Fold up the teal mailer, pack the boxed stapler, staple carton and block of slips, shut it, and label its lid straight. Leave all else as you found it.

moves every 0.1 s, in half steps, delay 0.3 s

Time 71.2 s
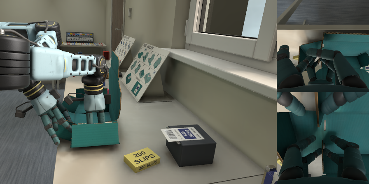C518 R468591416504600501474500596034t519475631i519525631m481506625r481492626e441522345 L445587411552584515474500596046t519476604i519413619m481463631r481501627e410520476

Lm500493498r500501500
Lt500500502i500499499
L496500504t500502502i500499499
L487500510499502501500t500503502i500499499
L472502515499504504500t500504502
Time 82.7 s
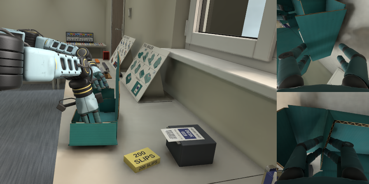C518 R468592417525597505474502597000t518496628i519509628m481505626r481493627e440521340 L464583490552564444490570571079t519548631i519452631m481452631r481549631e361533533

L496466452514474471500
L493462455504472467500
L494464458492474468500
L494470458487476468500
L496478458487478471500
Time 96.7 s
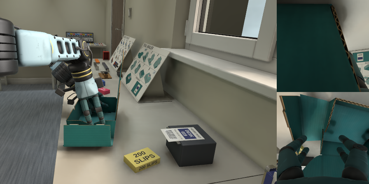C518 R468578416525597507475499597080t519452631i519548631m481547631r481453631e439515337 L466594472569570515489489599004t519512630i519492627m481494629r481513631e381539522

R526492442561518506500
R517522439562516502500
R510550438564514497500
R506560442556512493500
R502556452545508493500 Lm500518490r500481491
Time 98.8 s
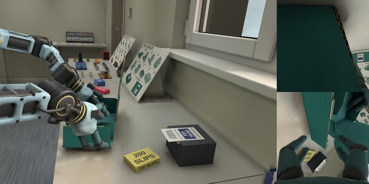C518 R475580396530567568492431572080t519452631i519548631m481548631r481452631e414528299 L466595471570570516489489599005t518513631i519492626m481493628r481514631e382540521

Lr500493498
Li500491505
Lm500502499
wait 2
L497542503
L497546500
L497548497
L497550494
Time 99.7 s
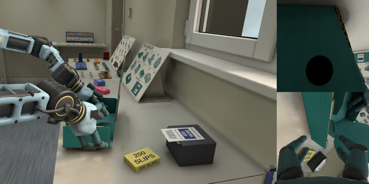C518 R475580395530566568492430571080t519452631i519548631m481548631r481452631e414528299 L466595471570570516488489599005t518514631i519492625m481493629r481515631e382540521

L503504503500500500500
hold
hold
hold
R497498500
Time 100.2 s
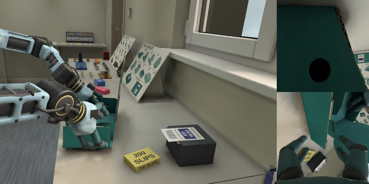C518 R475580396530567568492430571080t519452631i519548631m481548631r481452631e414528299 L466595471569571515489490599005t518514631i519493624m481493629r481515631e382540521

R494492506496500501500t500488500i500512500m500512500r500488500
R490480513489498503500t500485501i500518500m500518500r500482500
R482458530475498506500m500516500
R473436546461496509500t500492499r500491499
R470424563452496512500t500496499 Lt500497499i500493504m500504499r500495498
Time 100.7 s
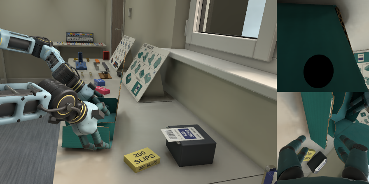C518 R476580396530568567493431572092t519445632i519554631m481553631r481447632e413528299 L467595471570570516488489599005t518513631i519491625m481492629r481514631e382540521

R473430580451496517500
R482446599455494518500e597452630
R494472619462492522500
R501492632471492522500
R507508637476492522500
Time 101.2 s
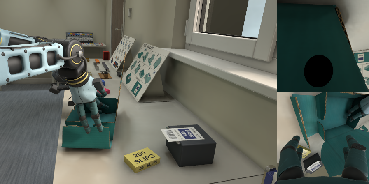C518 R471568407522586547495453588112t519434631i519566631m481566631r481434631e425523309 L467595471570570516488489599005t518513631i519491625m481492630r481514631e382540521

R508522633485492519500
R509536626496494516500
R511546613504496513500e509524617 L499506501500500500500
R512554603510496510500
R510556588
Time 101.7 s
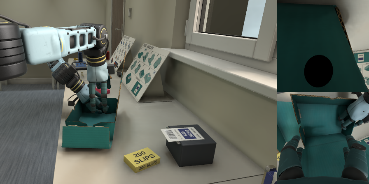C518 R471567433505595529496471596112t519434631i519566631m481566631r481434631e440518342 L467595471570570516488490599005t518513631i519491626m481492630r481514631e382540521

R507558568509498503500 Lm500504498
R504552548 Li500494503r500496498
R502544530
R500530517 Lr500496499
hold
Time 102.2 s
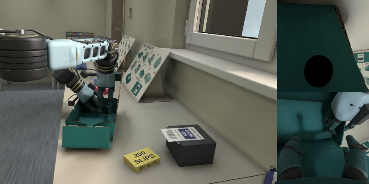C518 R473578452498594533495467594112t519434631i519566631m481566631r481434631e441523364 L467595471570570516488490599006t518513631i519491626m481492630r481514631e382540521

hold
R501502499500500500500
hold
hold
hold
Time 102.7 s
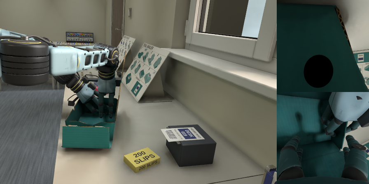C518 R473583455498594534495466594112t519434631i519566631m481566631r481434631e440527368 L467595471570570516488490599006t518513631i519491626m481492630r481514631e382540521

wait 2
R499506499
R499512496500502500500
R499518496
R500518494
R500518494
R500518494
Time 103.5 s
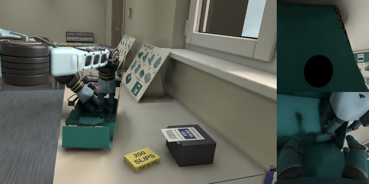C518 R473584455498594534496466594112t519434631i519566631m481566631r481434631e440527368 L467595471570570516488490599006t518513631i519491626m481492630r481514631e382540521

R499518496
R499518499
R499518499
R497518500i500497501
Ri500496502m500496502
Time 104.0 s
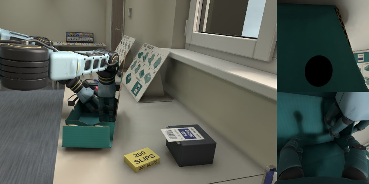C518 R473587454499594535496465594112t519434631i519567631m481567631r481434631e440529367 L467595471570570516488490599006t518513631i519491626m481492630r481514631e382540521

R499514501
Ri500493503m500493503
Ri500492503m500492503
Ri500491504m500491504
Ri500490504m500490504
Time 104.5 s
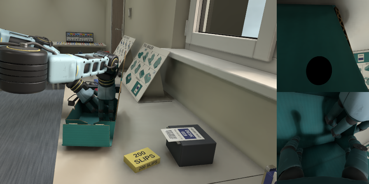C518 R473588454499593537496463593112t519434631i519571629m481571629r481434631e440530366 L467595471570570515489490599006t519513631i519491626m481492629r481514631e382540521

Ri500490504m500490504
Ri500489504m500489504
R497508503t500512500i500494502m500494502r500512500
R497502503i500496502m500496502
R497494506t500506500i500495502m500495502r500504500
R497484509492500500500t500498502i500487505m500487505r500503503
R497478509490500499500t500497502
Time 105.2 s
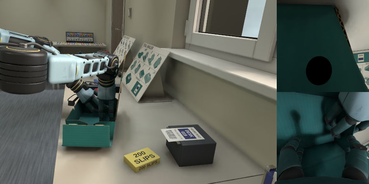C518 R473588454499593537496463593112t519441632i519569630m481569630r481440632e440530365 L467595471570570515488490599006t519513631i519491626m481492629r481514631e382540521

R497474509490500499500i500490503m500490503r500503502
R496476510487500499500
R496478513486502497500t500501500i500495501m500495501r500502500
R496482516483502497500t500502500i500495501m500495501r500503500
R496484516482502496500t500499498i500504497m500504497r500496497
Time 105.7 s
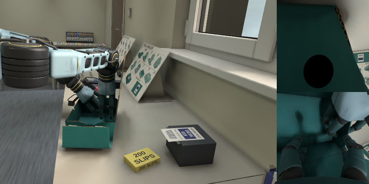C518 R473585455499594533496467594100t519442633i519558634m481558634r481445634e440528368 L467595471570570516488489599006t519513631i519491626m481492630r481514631e382540521

R497484514483500495500t500504498i500498497m500498497r500496497
R496486513484500493500t500500498r500498497
R496490507489500495500t500503499i500499498m500500498r500502499 Lm501505498
Rt500501500i500499500m500499500r500502500
R497498500t500514501i500482501m500482501r500519501
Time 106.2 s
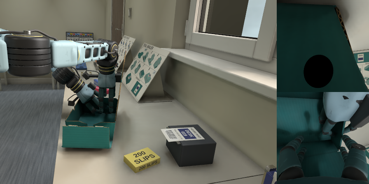C518 R473581458501598521496479598094t519445632i519555632m481555632r481444632e438524377 L467595471570570516488489599006t519513631i519491626m481492630r481514631e382540521

Rt500501500i500499500m500499500r500501500 L500506500
Rt500507500i500489500m500489500r500511500
Rt500494499i500507499m500507499r500493499
Rm500506499
hold
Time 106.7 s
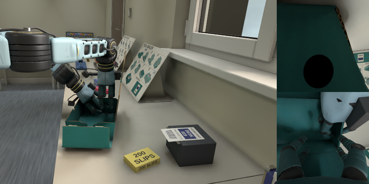C518 R472580459503598518496483598080t519451632i519547632m481547632r481453632e436523381 L467595471570570516488489599006t519513631i519491626m481492630r481514631e382540521

R501500499i500504499
R501502499
hold
hold
hold
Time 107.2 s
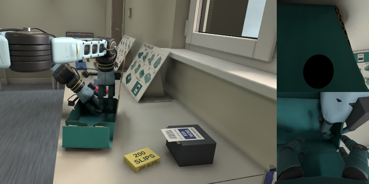C518 R473580459503598518496482598089t519447631i519552631m481552631r481448631e436523381 L467595471570570516488489599006t519513631i519491626m481492630r481514631e382540521

R500502497e500496503
R500506494e501498499
R500512494
R498516493
R499516496
R499514496
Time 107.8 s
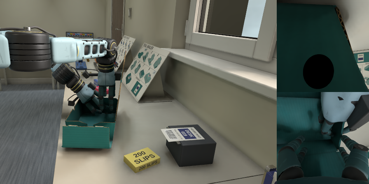C518 R473581459503598518496482598090t519447631i519553631m481553631r481447631e436523381 L467595471570570516488489599006t519513631i519491625m481492630r481514631e382540521

R500518497
R500520497i500498501
R500524497i500497501
R500526497i500496502
R499528499i500494502m500498501
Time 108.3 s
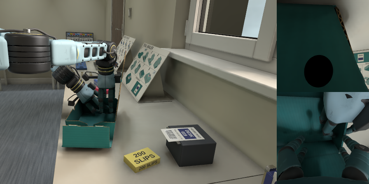C518 R473583458503598519496481598093t519447631i519556630m481554631r481447631e437524380 L467595471570570516488489599006t519513631i519491626m481492630r481514631e382540521

R499528499m500497501
Ri500491503m500496501
Ri500490503
Ri500489503
Ri500488503m500495501
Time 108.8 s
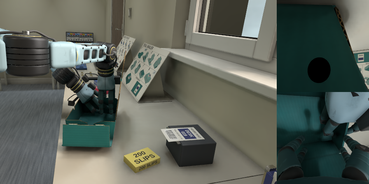C518 R473584458503597522496478597095t519447631i519558630m481555630r481447631e437525378 L467595471570570515489490599006t519513631i519491626m481492629r481514631e382540521

Ri500487504m500495502
Ri500486504m500494502
Ri500485504
Ri500484504
R499522499486500500500m500494502
R499516499i500484503
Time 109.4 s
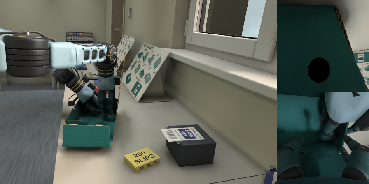C518 R473584458503597523496477597095t519447631i519558630m481555631r481447631e437525377 L467595471570570515489490599006t519513631i519491626m481492629r481514631e382540521

R499508499484500502500i500483503
R497498500484500502500i500483503
R500490500482500502500m500495501
R500484500477500500500i500485502
R500482500475500500500
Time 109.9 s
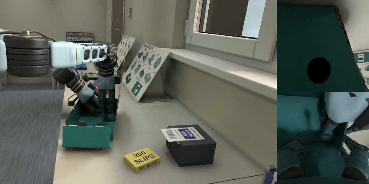C518 R473583458502598522496478598092t519447631i519555631m481553631r481447631e437525378 L467595471570570516488489599006t519513631i519491626m481492629r481514631e382540521

R499484499472500501500i500489501m500501499
R497488497476500502500i500492500m500503499
Ri500504499m500504499
R497496500492500500500i500511498
R499498499i500511498
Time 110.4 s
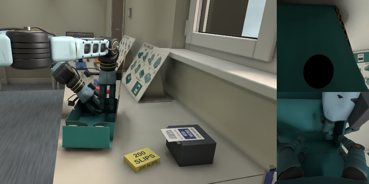C518 R473580458500600509496491600080t519447631i519543633m481549632r481447631e433523388 L467595471569570516488489599006t519513631i519491626m481492630r481514631e382540521

hold
hold
Ri500502500
hold
hold
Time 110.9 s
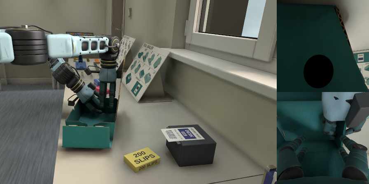C518 R473579458500600502496498600088t519447631i519551631m481552631r481447631e428522395 L467595471570570516488489599006t519513631i519491626m481492630r481514631e382540521

R499504496
R499508496
R497512497
R499514499
R499520499
R499524499
R499530499m500501500
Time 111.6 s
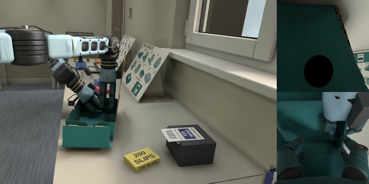C518 R473580458500600502496498600090t519447631i519553631m481553631r481447631e428523395 L467595471570570516488489599006t519513631i519491626m481492630r481514631e382540521

R497532497
R499534496
R499534496
R499534496m500501501
Ri500499501
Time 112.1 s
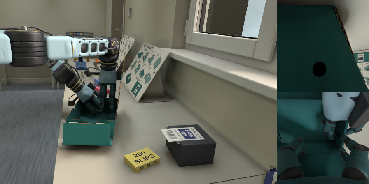C518 R473581459500600506496494600090t519447631i519553631m481553630r481447631e429524394 L467595472570570515489490599006t519513631i519491626m481492629r481514631e382540521

R504504501500500500500t500501500i500498501m500500502r500501500 L504504501500500500500
hold
Ri500498501
Ri500499501
hold
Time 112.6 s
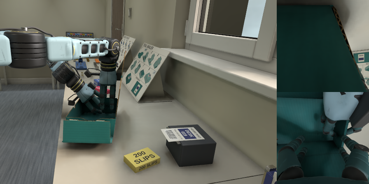C518 R473581459500600509495491599089t519447631i519552631m481552631r481448631e430524392 L467595472570570514489491599006t519513631i519490626m481493629r481515632e382540522

hold
R497502497497500500500m500502500 Lt500498499m501504498r501494498
R497500497501500499500m500502499 Lm501504498r501494498
R499504496510500498500 Lm501504498r501494498
R497510494518502498500 Lm501504499r501495498
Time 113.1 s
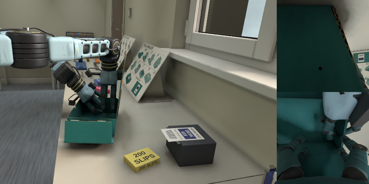C518 R474581459500600509495491599088t519447631i519552632m481551632r481448631e431524391 L467595472570570515489490599006t519513631i519490626m481493629r481515632e382540522

R498516493521502501500 Lm501504499r501495498
R498520493518500501500i500501499m500499500 Lm501504498r501495498
R499522496m500499500 Lm501504498r501495498
R497526497506500500500 Lm501504498r501495498
R497526497 Lm501504499r501495498
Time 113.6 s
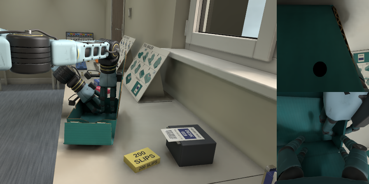C518 R474582459501598518496482598088t519447631i519551632m481553631r481448631e435525383 L467595472570570515489490599006t519513631i519490626m481492630r481514631e382540522

R497528497i500498501 Lm501504499r501495498
Lm501504499r501494498
Ri500496502m500496501 Lm501504499r501494498
Ri500494502m500494501 Lm501503498
Ri500493503m500493501 Lm501503498r501494498
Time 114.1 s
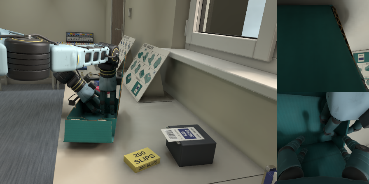C518 R474584458501597525496475597092t519447631i519556629m481556630r481448631e437527378 L467595472570570515489490599006t519513631i519490626m481493630r481515632e382539522

Ri500492503m500492502 Lm501503498
Ri500491503m500491502 Lm501503499r501494498
Ri500491503m500491502 Lt500499500i500498502m501502500r500497499
Ri500490503m500490502 Lt500501500i500500499m500501500r500501500
R499522499i500490503m500490502 Li500499500m500499500
R497522497i500489503m500489502
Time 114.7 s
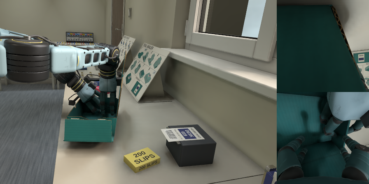C518 R474584458500596526496474596092t519447631i519556630m481556630r481448631e437527377 L467595472570570514489490599006t519513631i519490626m481493629r481515632e381539522

R497522494
Ri500488503m500488502
R497520494i500487503 L494498500499500501500
Ri500486503m500487501 L487490502496502501500
Rm500486501 L482480502493504502500t500499500
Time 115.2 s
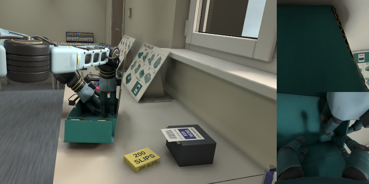C518 R474584458500596527496473596092t519447631i519555630m481555631r481448631e438528376 L467595472570570514489490599007t519514631i519490626m481492630r481516632e382540522

Ri500485503 L476472502492504500500
Ri500485503m500486502 L473468502492506500500m500501500
R497522497i500485503m500486502 L472468503489506500500m500502499
L475466503490506502500
Ri500485503 L479466502492504503500
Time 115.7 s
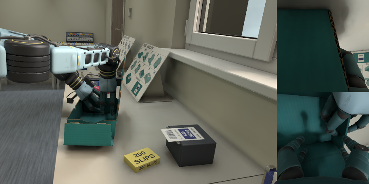C518 R474584458500596527496473596091t519447631i519554631m481554631r481448631e438527376 L464593472569571511491493599008t519514631i519489626m481491630r481516632e379538524

R497524497487500499500m500487501 L484468502494502506500m500504498
Rm500486501 L490470502497500506500
L496478501499500507500i500502500
hold
Ri500485502 Lm500500501
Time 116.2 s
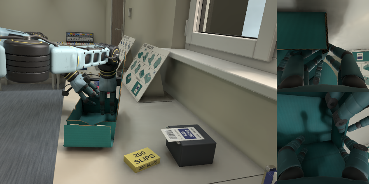C518 R474584458500596527496473596090t519447631i519553631m481553631r481448631e438527376 L459586472569572504495499600008t519514631i519489626m481490630r481516632e374535528

Li500503499m500499501
Rm500487502
Ri500485502
hold
L500500500
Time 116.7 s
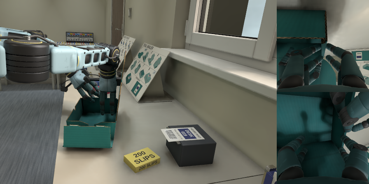C518 R474584458500596527496473596089t519447631i519553631m481552631r481448631e438528376 L459583472567575504495500600008t519513631i519489627m481493629r481516632e374533528

Li500503498
Li500492504m500501502r500494499
hold
Rm500488501 L501502501i500492504m500502501r500494499
Lm500503500r500495500
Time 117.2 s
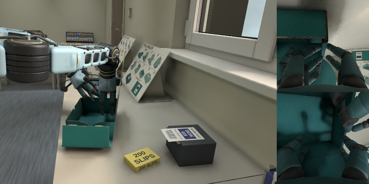C518 R474584458500596527496473596089t519447631i519552631m481552631r481448631e438528376 L459583472567574504494500600007t519514631i519490626m481493629r481516632e374533528

L501502501500502500500r500495500
L501502501r500496500
Rm500489501 Li500501500r500499500
Ri500485501 Lt500494498i500509498m500509496r500491496
L501502501t500497500i500503500m500502500r500496500
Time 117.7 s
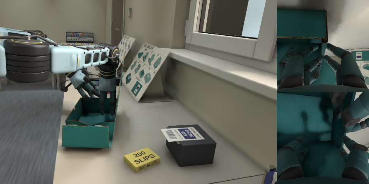C518 R474584458500596527496473596088t519447631i519552631m481551631r481448631e438527376 L459583472567574504495500600016t519514631i519481631m481495631r481509631e373533528

Lt500500501i500504501r500496500
Lt500502501i500503501
Li500504500
Rm500490502 Li500505500
Ri500485502 Lt500495498i500505498m500508496r500492496
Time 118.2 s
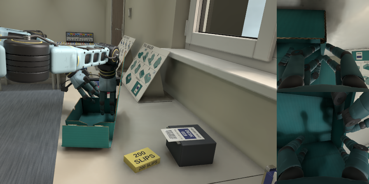C518 R474584458500596527496473596088t519447631i519552631m481551631r481448631e438527376 L459583472567574503495499600009t519512631i519486631m481494632r481507632e373533528

Lt500489496i500513494m500516492r500484492
Lt500485493i500520489m500523486r500477486
Li500521489m500524486r500476486
Rm500490502 L501502501i500521489
Lt500487494
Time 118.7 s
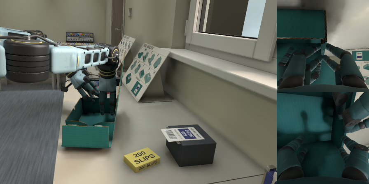C518 R474584458500596527496473596089t519447631i519552631m481552631r481448631e438527376 L459583472567574503495499600004t519510630i519490631m481495631r481505631e373533528

hold
hold
L501506501
L501510501
L501516501
L501520501
R500522497m500490501 L501524501
Ri500484503 L501526501
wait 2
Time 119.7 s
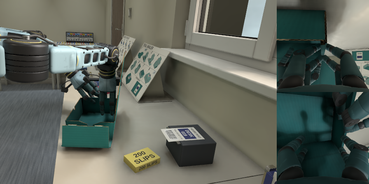C518 R474584458501596527496473596089t519447631i519553631m481552631r481448631e438527376 L459584472567574503496499600003t518510630i519490630m481495631r481505631e373534528

hold
Rm500491501
hold
Ri500484502
hold
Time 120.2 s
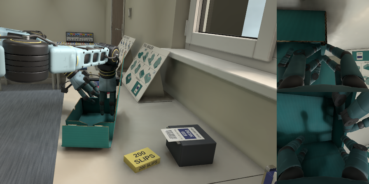C518 R474584458500596526496474596089t519447631i519553631m481551631r481448631e438528376 L459584472568574503496499600003t518510630i519490630m481495631r481505631e373534528

Rm500502500
Rm500507499
R500518500i500482501 Lt501491496i500513494m500516492r500484492
R500510500m500505499 L503516503t500498499i500503498m500504498r500496498
R501502501 L503510503t500502500i500499500m500498500r500502500
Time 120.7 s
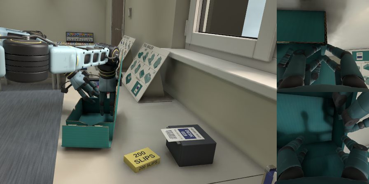C518 R473584457500597526496474596090t519447631i519553631m481546632r481448631e438528377 L459584472568574503496499600003t518510630i519490630m481495631r481505631e373534528

R501494501 L503504503t500504500i500497500m500496500r500504500
R500490500 L501500501t500506500i500495500m500492500r500507500
R499492499m500503500 L500498500i500494500m500488500r500508499
Ri500506500 L499498499t501501501m500487501
R497494497i500513499 Lt501500501i500499501m500489501r500504500
